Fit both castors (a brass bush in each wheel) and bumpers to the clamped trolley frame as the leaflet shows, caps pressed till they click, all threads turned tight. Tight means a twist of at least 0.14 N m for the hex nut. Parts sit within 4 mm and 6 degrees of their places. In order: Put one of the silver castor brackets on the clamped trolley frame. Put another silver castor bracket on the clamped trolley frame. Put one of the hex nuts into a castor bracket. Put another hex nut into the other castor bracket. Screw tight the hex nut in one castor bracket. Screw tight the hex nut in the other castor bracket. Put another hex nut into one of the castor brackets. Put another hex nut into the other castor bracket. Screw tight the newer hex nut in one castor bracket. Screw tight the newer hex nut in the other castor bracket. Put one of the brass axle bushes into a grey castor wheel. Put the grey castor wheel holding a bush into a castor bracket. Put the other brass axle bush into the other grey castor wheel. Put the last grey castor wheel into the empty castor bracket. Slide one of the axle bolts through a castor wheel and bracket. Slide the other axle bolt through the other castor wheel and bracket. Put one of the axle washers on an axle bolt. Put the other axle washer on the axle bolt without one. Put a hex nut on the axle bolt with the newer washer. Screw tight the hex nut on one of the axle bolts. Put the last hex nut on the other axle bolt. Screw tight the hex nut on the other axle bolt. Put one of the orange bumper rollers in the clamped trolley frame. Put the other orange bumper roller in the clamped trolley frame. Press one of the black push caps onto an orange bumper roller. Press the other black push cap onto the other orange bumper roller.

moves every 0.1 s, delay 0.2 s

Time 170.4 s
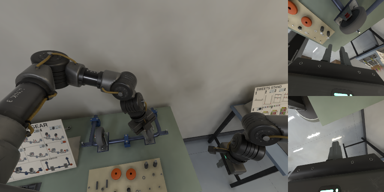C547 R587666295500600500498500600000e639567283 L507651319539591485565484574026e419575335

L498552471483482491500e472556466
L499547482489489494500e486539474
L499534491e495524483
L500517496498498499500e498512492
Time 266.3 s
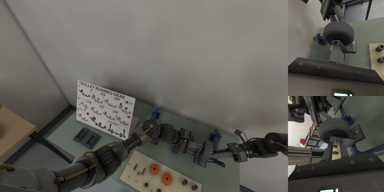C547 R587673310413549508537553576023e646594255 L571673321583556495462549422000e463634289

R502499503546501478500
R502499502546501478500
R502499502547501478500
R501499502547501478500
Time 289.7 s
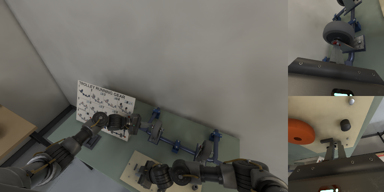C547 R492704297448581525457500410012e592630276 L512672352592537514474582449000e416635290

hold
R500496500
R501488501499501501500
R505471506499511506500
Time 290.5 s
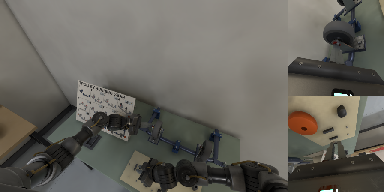C547 R495690301444575535437490423012e600630271 L512672352592537514475582449000e416635290

R525476524496536530500
R526478524496534533500
R527479524496532535500
R528481525496529537500
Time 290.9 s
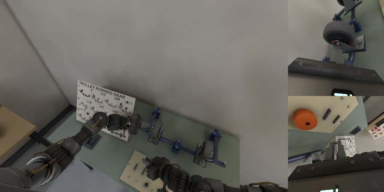C547 R504680309441555559419456460012e608634253 L512672352592537514475582449000e416635290

R529482525496526539500
R529483526496523540500
R530485527496521542500
R531488530497518543500e491507487
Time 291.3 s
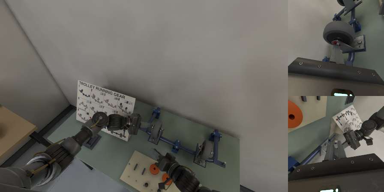C547 R515673319444529577444418490012e610637241 L512672352592537514475582449000e416635290

R532492532498515542500
R528499531499509531500
R521505527500505519500
R512506517500502509500
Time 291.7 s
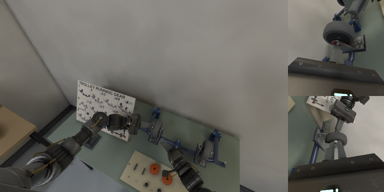C547 R526670331451504587493400500012e606639238 L512672352592537514474582449000e416635290

R505503507
hold
hold
hold
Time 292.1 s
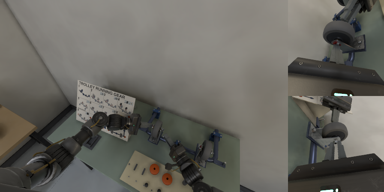C547 R529672336452500588501400500012e604640239 L512672352592537514475582449000e416635290

hold
hold
hold
hold
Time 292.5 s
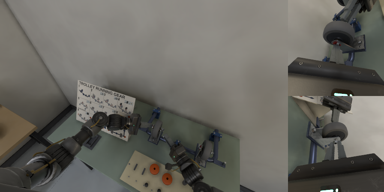C547 R529672336452500588501400500012e604640239 L512672352592537514475582449000e416635290

hold
hold
L502500499
hold
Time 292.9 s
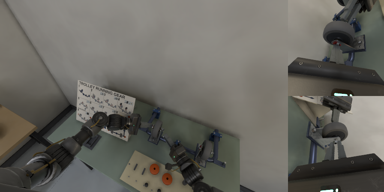C547 R529672336452500588501400500012e604640239 L512672352592537514475582449000e416635290

R501500502
R503499509
R505499516
R504499517500500499500
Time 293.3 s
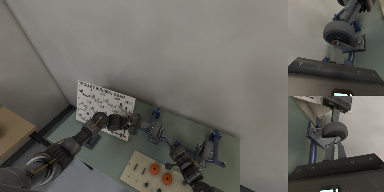C547 R530672337452500588501400500012e604640240 L512672352592537514475582449000e416635290

R501499513
R498499507
R497499503
R496500501
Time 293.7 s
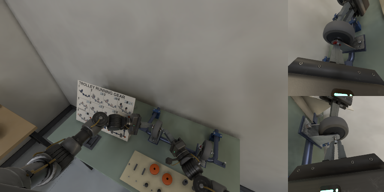C547 R530671342453500588500400500012e603639243 L512672352592537514474582449000e416635290

R495500501
hold
R496499501
hold
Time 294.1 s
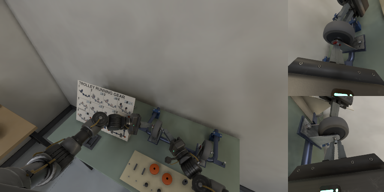C547 R530671343453500588499400500012e602640244 L511672352592537514474582449000e416635290

hold
hold
R499499500
R501499499
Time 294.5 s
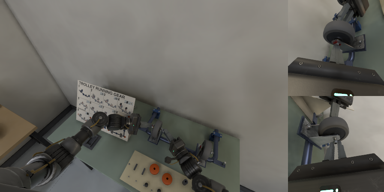C547 R530671343453500588499400500012e602640244 L511672352592537514474582449000e416635290

R501499498
R500499498
R499499499
R498499500
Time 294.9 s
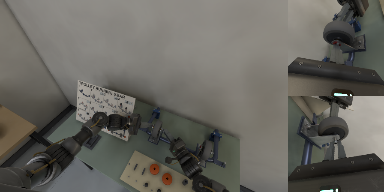C547 R530671342453500588500400500012e603639243 L512672352592537514475582449000e416635290

R497500501
R497500501
R497499501
R499499500
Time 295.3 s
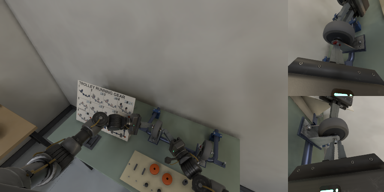C547 R529671343453500588500400500012e602640243 L512672352592537514474582449000e416635290

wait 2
R499499500
R499500501499500501500
R499500501491500505500
R498501501481500510500
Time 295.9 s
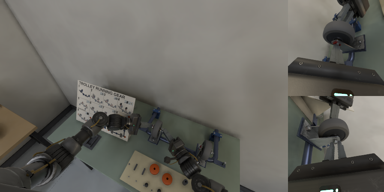C547 R529671343453501588499400500012e602640244 L512672352592537514474582449000e416635290

R498502500469500516500
R498502500460500520500
R498502499455500522500e527480521
R498502499454499523500
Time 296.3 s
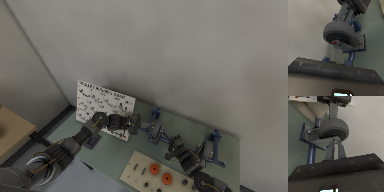C547 R528672343452519585515406529012e608637245 L511672352592537514475582449000e416635290

R498502499454499523500
R497501498454499523500
R497501498453500523500
R497500497454500523500
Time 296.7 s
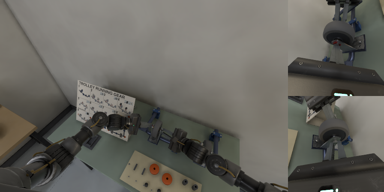C547 R528673342440549563538448576012e616628257 L511672352592537514474582449000e416635290

R497500497453500523500
R497500497454499522500
R497499497453499523500
R497499497453500522500
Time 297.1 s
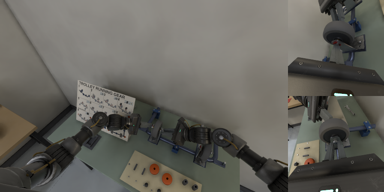C547 R528673341423557530544514589012e614621271 L511672352592537514474582449000e416635290

R496498497456500521500e467480547
R496498497459500520500e461474550
R496498498463500518500e453473549
R497498499466500516500e448480539
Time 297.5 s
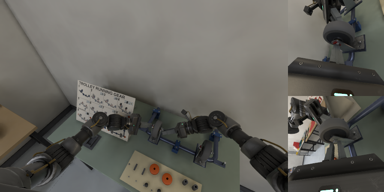C547 R527673340408540499530573562012e602614289 L511672352592537514474582449000e416635290

R498498500468500515500e448493524
R498497501471500514500
R498497501473500513500
R498498500481500510500
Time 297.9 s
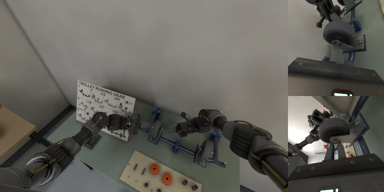C547 R527672340402514486511597522012e583610299 L512672352592537514475582449000e416635290

R498499499490500505511
hold
hold
hold
